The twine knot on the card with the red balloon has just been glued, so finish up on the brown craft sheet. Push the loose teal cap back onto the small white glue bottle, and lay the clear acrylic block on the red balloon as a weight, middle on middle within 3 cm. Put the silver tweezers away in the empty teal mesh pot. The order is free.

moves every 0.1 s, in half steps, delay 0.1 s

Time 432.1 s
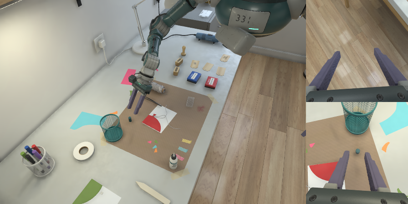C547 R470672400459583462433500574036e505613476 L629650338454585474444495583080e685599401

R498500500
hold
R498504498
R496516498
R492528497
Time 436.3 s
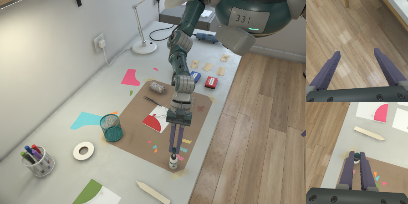C547 R513660340485583446404500527012e524605428 L629650338454585474444495583080e685599401

R500520500
R500518500
R500516500
R500514504
R500516506
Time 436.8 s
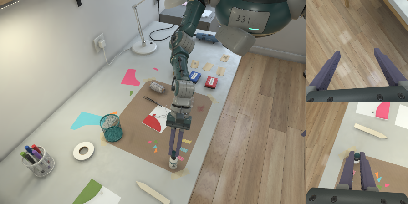C547 R513664340485582446404500527012e525606428 L629650338454585474444495583080e685599401

R501520510
R503524514502500500500
R503526514
R503528514
hold
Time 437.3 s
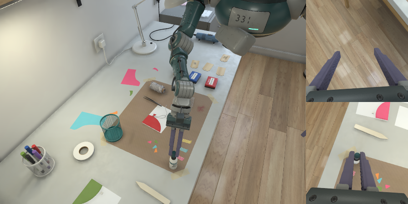C547 R513665340485581443404500526012e525607429 L628650338454585474444495583080e685599401

hold
R501522510
R500514506
R500506504
R500498502 L502500502
R500492500
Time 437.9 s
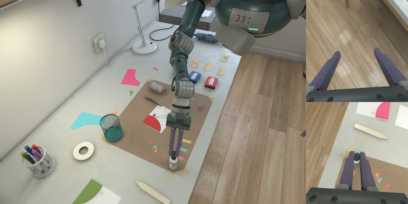C547 R513665340485582445404500527012e525606428 L629650338454585474444495583080e686599401

R500488498
R500490498
hold
hold
hold
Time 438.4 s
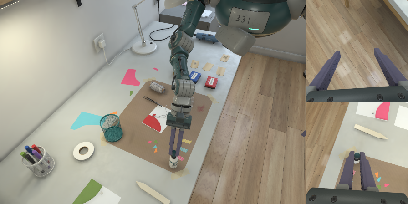C547 R513663340485582446404500527012e525605428 L629650338454585474444495583080e686599401

R498504500
R498510500
R500510500
R502506500500500500518
hold
hold
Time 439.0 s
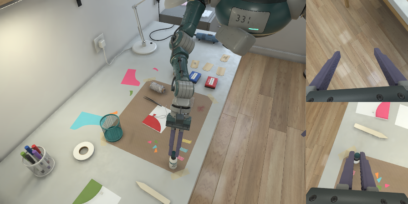C547 R513665340485582446404500527012e525605427 L629650338454585474444495583080e686599401

hold
hold
hold
hold
hold
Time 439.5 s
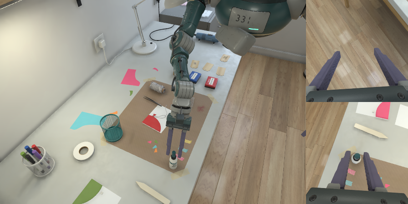C547 R513665340485582446404500527030e525605427 L629650338454585474444495583080e685599401

R501476508500502498500
R501454518502504498500e479510520
R498452532506514494500
R497462542507526487500
R494480551507532485500
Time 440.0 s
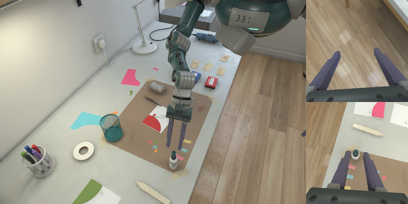C547 R513655348483585450408505539030e521608432 L629650338454585474444495583080e685599401

R494494553509534485500
R494504555509534485500
R492508553509534485500
R492512553509534487500
R492514551507534487500
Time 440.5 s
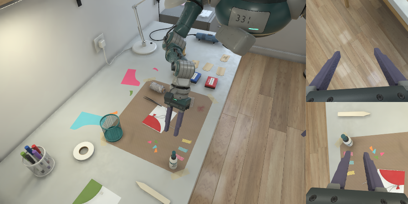C547 R511656361481590461424511564030e518612438 L629650338454585474444495583080e685599401

R492516551507534489500
R492516551507534489500
R494516551507536491500
R492516551507536491500
R492516551508536493500
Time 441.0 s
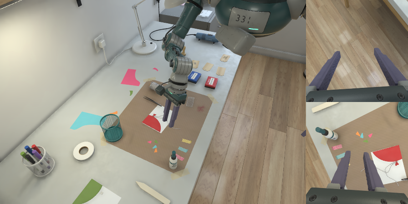C547 R509660374479594474450513586030e518616444 L629650338454585474444495583080e685599401

R492516551508534493500
R494516551508534495500
R492516551508536495500
R492516551508536495500
R492514551506536498500e511516519
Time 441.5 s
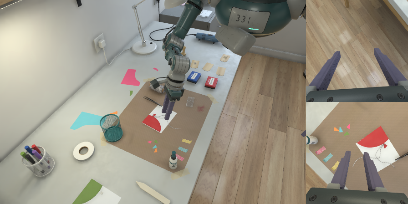C547 R507664388477597487481509598030e519619450 L629650338454585474444495583080e685599401

R494514551506536500500
R494516551506538500500
R492516551506538500500
R492514551506536500500
R492514551506536502500
